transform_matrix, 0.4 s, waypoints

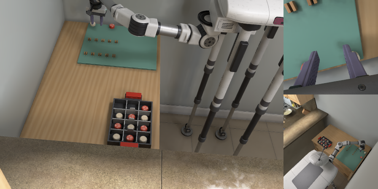R 839 -241 84, 1 -12 -99, 100 -10 2, 42. Base. Camera 602 1287 1140, -4 -68 -74, -100 -3 8
matrix: 0.098 0.995 0.009 0.839 0.988 -0.096 -0.117 -0.241 -0.116 0.021 -0.993 0.084; gripper: 0.042
base: 0.000 0.000 0.000

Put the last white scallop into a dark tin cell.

matrix: 0.018 1.000 0.017 0.875 0.991 -0.015 -0.131 -0.306 -0.131 0.020 -0.991 0.067
